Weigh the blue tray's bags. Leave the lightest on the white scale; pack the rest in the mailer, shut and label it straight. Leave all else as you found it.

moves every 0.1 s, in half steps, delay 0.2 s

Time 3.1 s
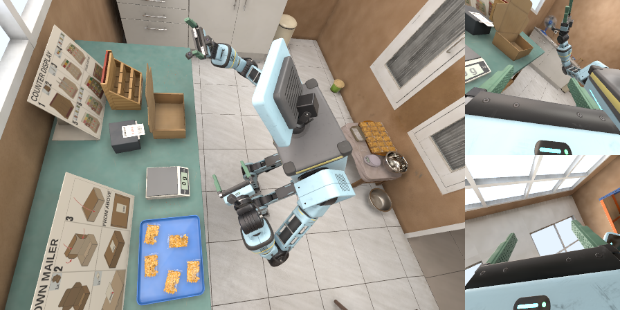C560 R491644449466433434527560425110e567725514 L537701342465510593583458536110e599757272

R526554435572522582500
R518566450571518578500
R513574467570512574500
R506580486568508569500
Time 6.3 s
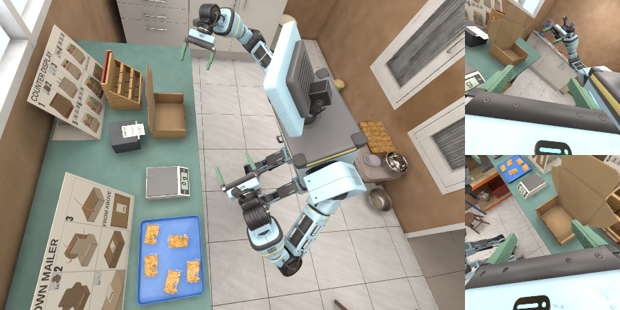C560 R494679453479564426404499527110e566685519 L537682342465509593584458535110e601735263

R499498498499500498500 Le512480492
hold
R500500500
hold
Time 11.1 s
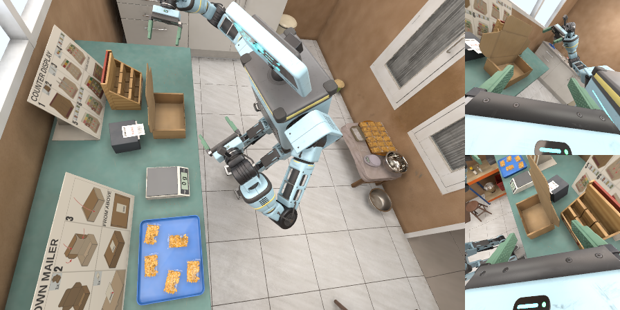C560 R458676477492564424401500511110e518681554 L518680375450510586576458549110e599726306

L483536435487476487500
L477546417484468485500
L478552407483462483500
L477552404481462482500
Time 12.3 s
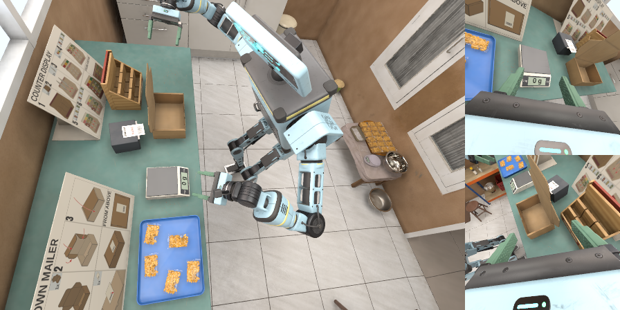C560 R458676477492564424401500511110e518681554 L507706326420550532516466593072e619712295

L484550399481462482500
L484550402481462482500
L484548405481462482500
L488544413483464483500
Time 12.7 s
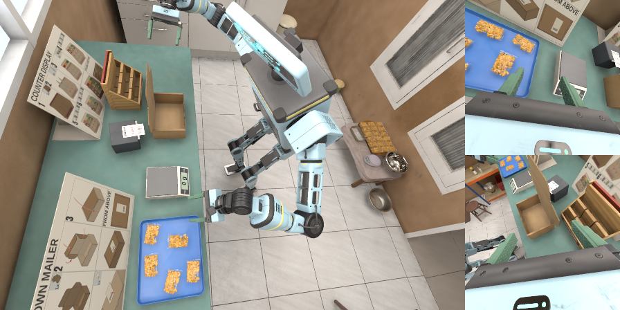C560 R458676477492564424401500511110e518681554 L503719302423564497481482596072e616711294

L491536431487472487500
L495526452491482492500
L496512476495490496500
hold
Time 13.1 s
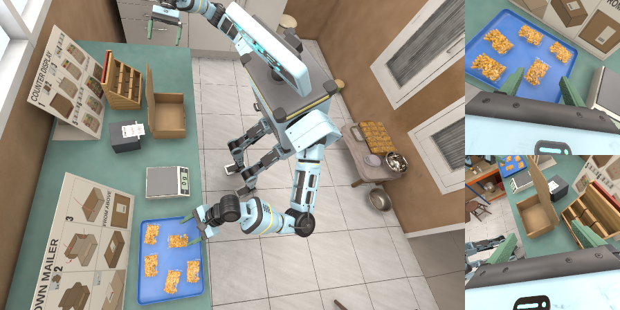C560 R458676477492564424401500511110e518681554 L500728283435571471456497590072e609713296

hold
hold
L484512497500500500524
L470526496
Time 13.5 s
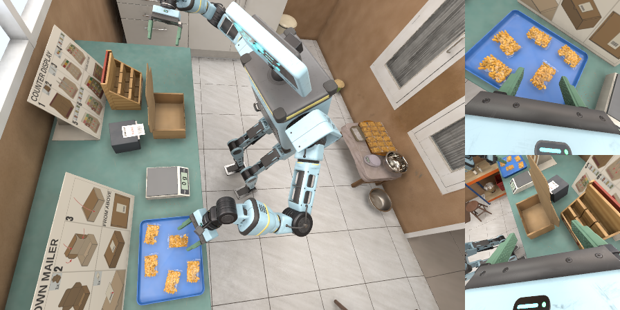C560 R458676477492564424401500511110e518681554 L500730279438571466452500588072e607714296

L470544496
L480556496
L491556498
L497544500500498500460
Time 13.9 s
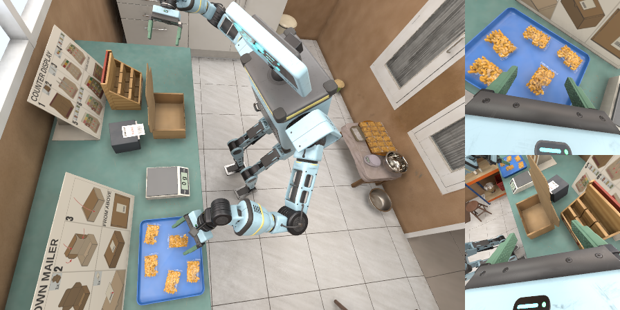C560 R458676477492564424401500511110e518681554 L495735279438571466452500588096e603717298

L500526500500498500460
L500512500500500500460
L500504500500500500460
L500502500500500500490
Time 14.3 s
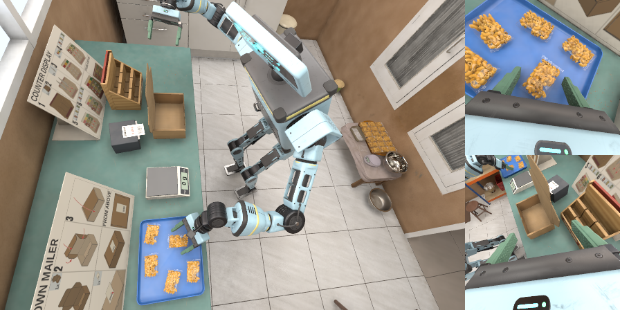C560 R458676477492564424401500511110e518681554 L494744279439571466451500587083e603720300

L500500500500500500490
L500500500500500500490
L500500500500500500490
L500500500500500500490
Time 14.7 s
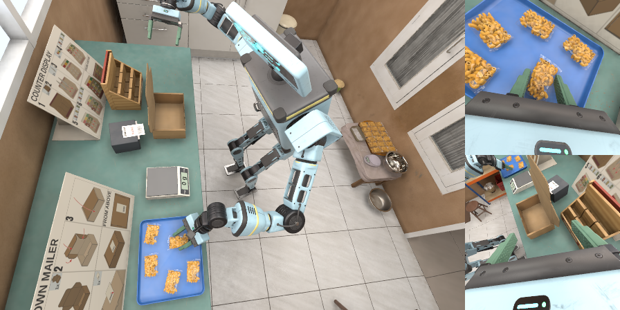C560 R458676477492564424401500511110e518681554 L494745279438571466451500587042e603720300

L500500500500500500490
L500500500500500500490
L500500500500500500490
L500500500500500500492
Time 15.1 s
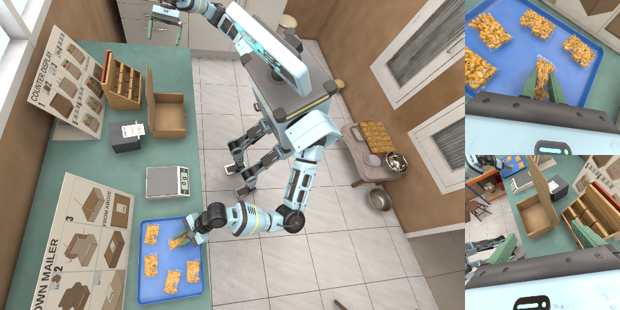C560 R458676477492564424401500511110e518681554 L494745279438571466451500587024e603720300

hold
hold
hold
hold
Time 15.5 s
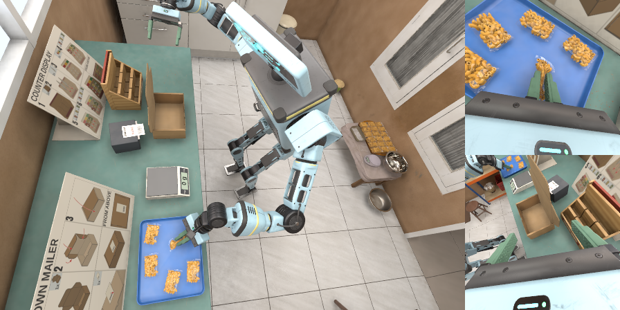C560 R458676477492564424401500511110e518681554 L494745279438571466451500587010e603720300

hold
L500500500500500500504
hold
L500500500500500500496
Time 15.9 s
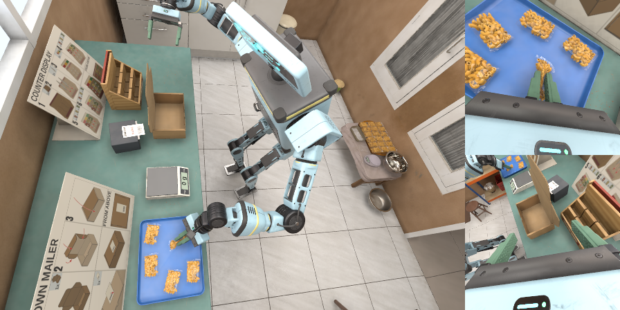C560 R458676477492564424401500511110e518681554 L494745279438571466451500587010e603720300

hold
hold
hold
hold
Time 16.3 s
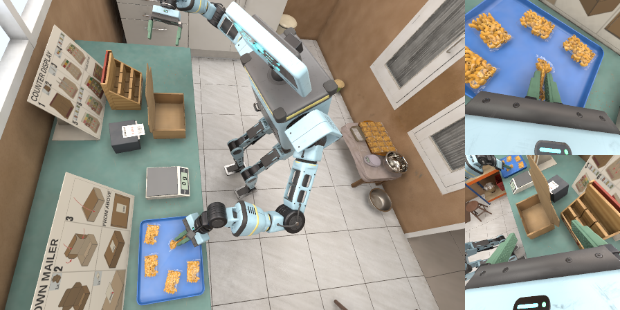C560 R458676477492564424401500511110e518681554 L494745279438571466451500587011e603720300

L500478503
L497454507500502500500
L490434522500508500497
L482432545500516500500
L472446573500526500500
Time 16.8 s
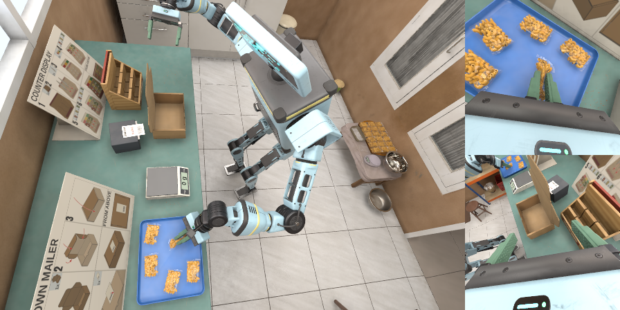C560 R458676477492564424401500511110e518681554 L494742279438571466451500587011e603719300

L460468597500532500500
L457484607500536500500
L459490608500538500500
L459490608500538500500
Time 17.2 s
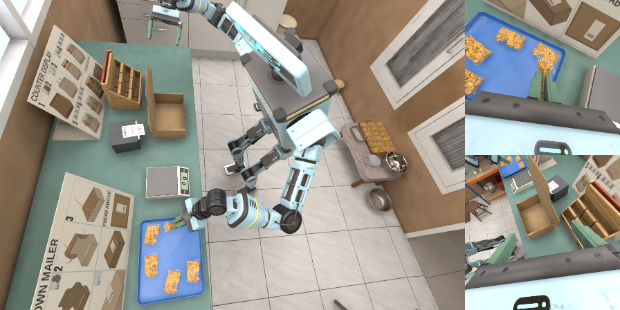C560 R458676477492564424401500511110e518681554 L487729294433571478468500595007e596716300

L457490610500536500500
L459490611502536501500
L461494608502536501500
L468512587500530500500
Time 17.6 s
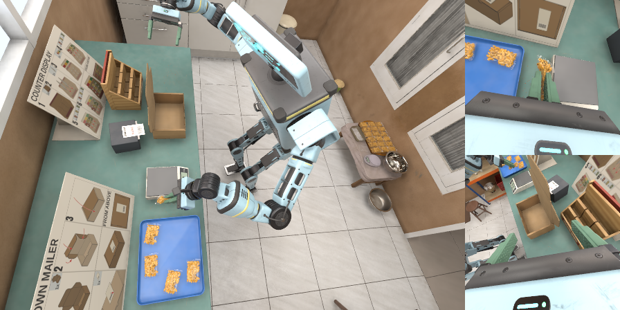C560 R458676477492564424401500511110e518681554 L478727318430571497495500600007e586717304

L477530564500522500500
L488542534500512500500
L497542510
L502528501
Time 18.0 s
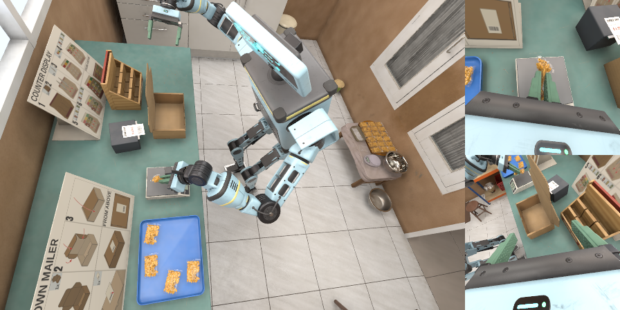C560 R458676477492564424401500511110e518681554 L472728336431571511516500599007e578719309

hold
hold
hold
hold
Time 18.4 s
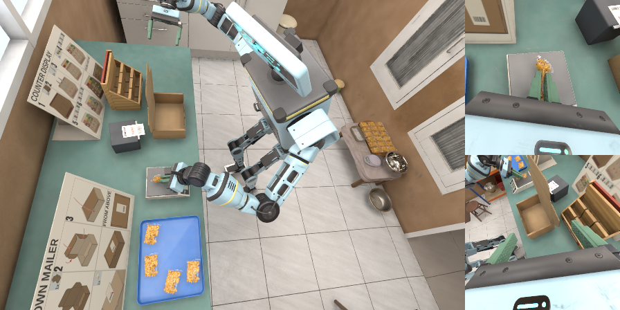C560 R458676477492564424401500511110e518681554 L471735339431571514519500598007e579721311

hold
L498500499500500500540
L498500499500502500540
L500500500500502500540
L501500498500500500540
L500500500500498500529
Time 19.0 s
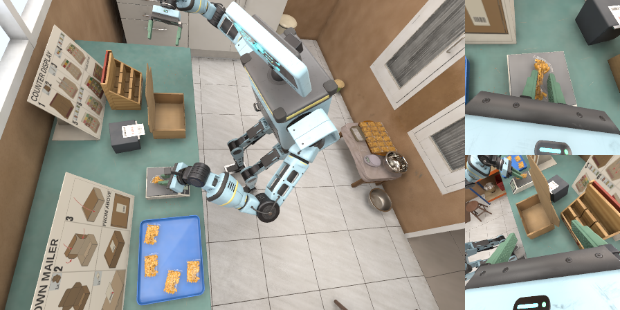C560 R458676477492564424401500511110e518681554 L471735339431571514520500598021e579721311

L500500500
hold
hold
L500496500
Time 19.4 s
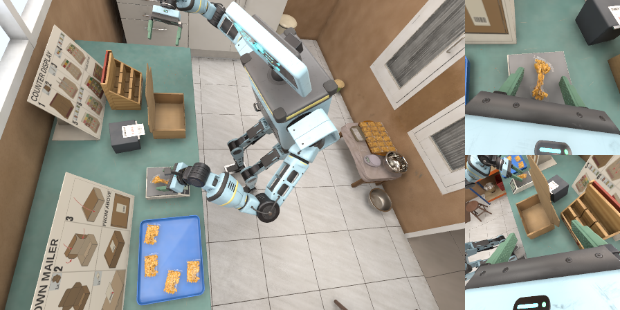C560 R458676477492564424401500511110e518681554 L471735339431571514519500598072e579721311

L500484500
L500468500
L500454500
L500450500
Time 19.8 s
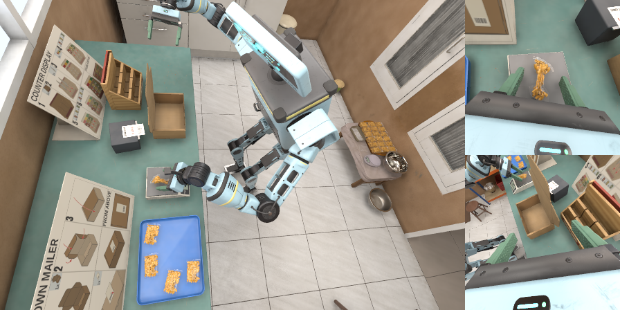C560 R458676477492564424401500511110e518681554 L471733339431571514519500598072e578721310

L500458500
L500470500
L499486502
hold
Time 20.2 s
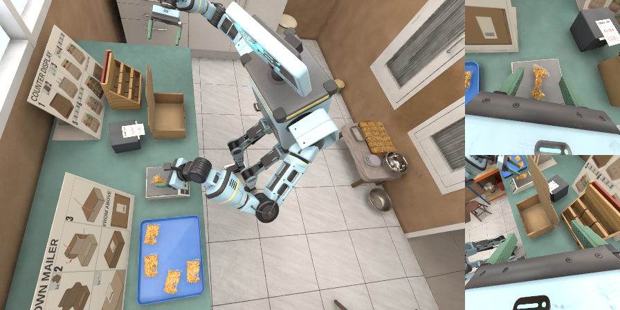C560 R458676477492564424401500511110e518681554 L471725338431571514519500598072e576717309

L500500500
hold
hold
R502494481500504500494 L505490478501490498503
R504484457500508500500 L509478454501478498500
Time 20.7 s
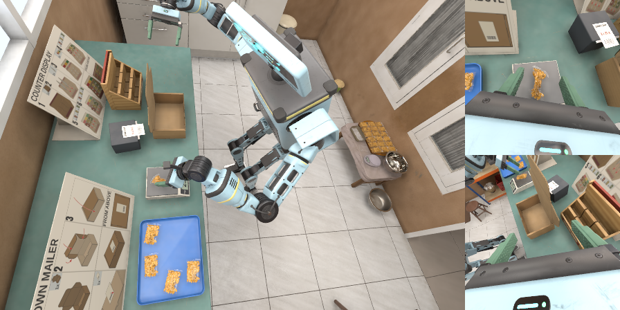C560 R458676477492564424401500511110e518681554 L471722339431571514519500598072e575716309

R508474429500510500500 L514468426503464497500
R512470412501514498500 L519466407504454495500
R511472404503516500500 L523470392504448495500
R512474399503518500500 L525478386504448495500
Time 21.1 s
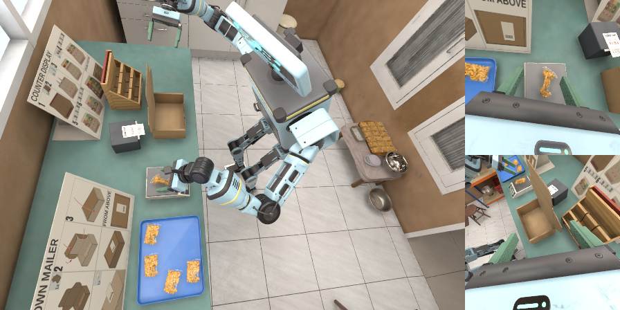C560 R459673469488564424401500516104e512684549 L473718329431572504504499600075e576714307

R514480398500518500500 L525488386503448493500
R514484398500516500500 L526494385503448493500
R512490399500516500500 L527498388502448494500
R512494396500518500500 L530502387502448494500
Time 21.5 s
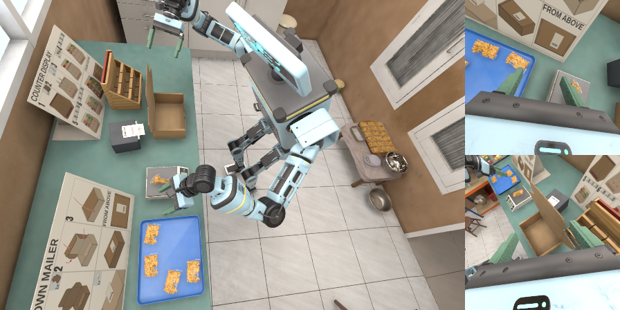C560 R462667447479566428404501528104e498686535 L478713305437575480465496594075e579709303

R513498395501518498500 L531510389504448495500
R514500398501516498500 L530518393504448495500e498480493
R514500398500516500500 L528530399502448494500e497466487
R514500398500516500500 L527540403502448494500e493464489
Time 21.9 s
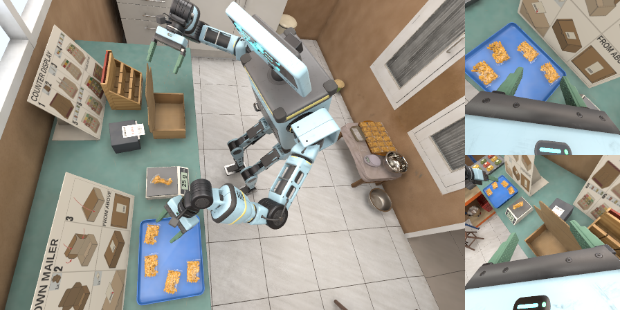C560 R465666424471567432409501540104e488683516 L484713280452578460432496573075e579706301

R514500398500516500500 L526552411502448494500e487468494
R513500398500518500500 L525558422502452494500e479470501
R512502399501518498500 L519552441501462496500e478480505
R514502398502516501500 L513538462501474498500e479488506
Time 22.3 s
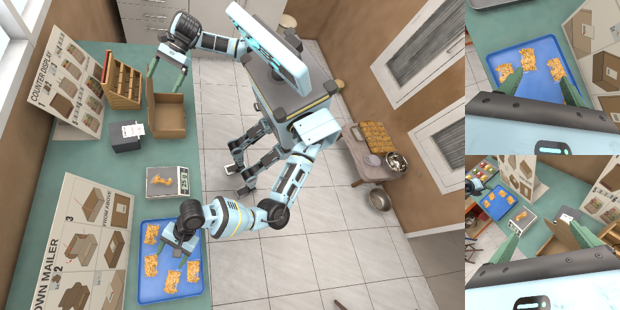C560 R468666402463567436414501551104e482679495 L490722259475581447409498540075e577698299

R514512400502516501500 L507520482501486498500
R514522403500518500500 L501504496
R512542409501520498500
R510558418500520500500
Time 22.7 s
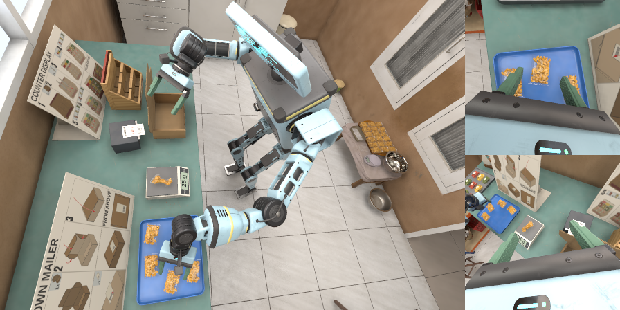C560 R471667379455568442421501562104e482673473 L494730249489582444402500520075e574695300

R508574429500518500500
R505586443501516498500
R503592451501516498500
R504592454500516500500
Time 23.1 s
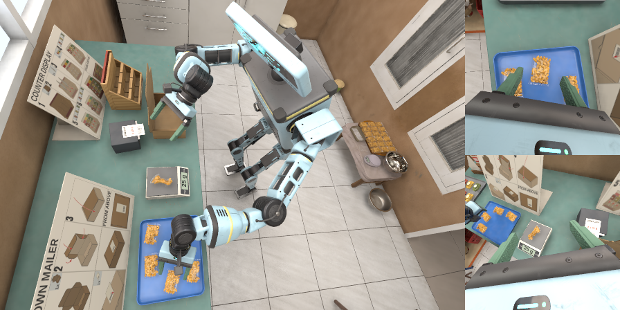C560 R473679361448569450431501573104e486675456 L494730249489582444402500520075e573695300

R507594454500516500500
R507594454502516501500
R505592455502516501500
R506584461500516500500e527510460
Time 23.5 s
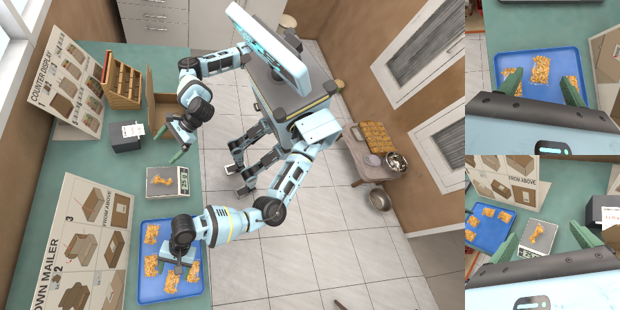C560 R474699351443570458441501581104e491684446 L493730249489582444402500520075e573695300

R504566470500512500500e520490470
R502544478500508500500e515486476
R502524488 L500502500
hold
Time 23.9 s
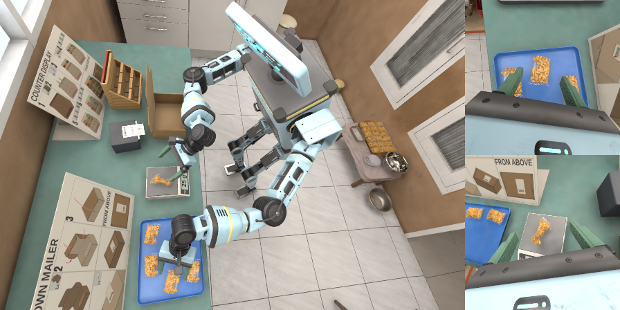C560 R476716342438570465450500587104e497687437 L493730249489582444402500520075e573695300

hold
hold
R488512490 L498510483500500500497
R478526480 L495524468
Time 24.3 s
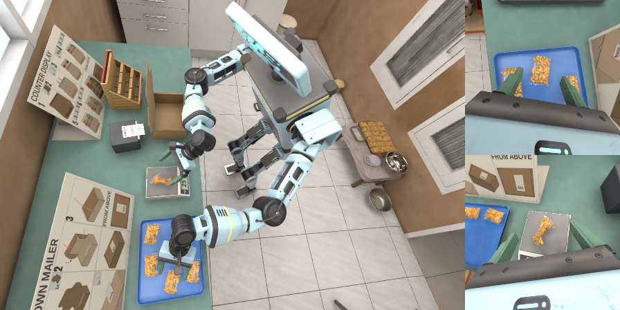C560 R476721340438570466452500588104e498686435 L493730249489582444402500520075e573695300

R481544479 L494544469e487496507
R489554486e512512489 L495554481e492502507
R492552494e505504494 L498552490
R497540497500500500460e504506498 L500544497500500500460
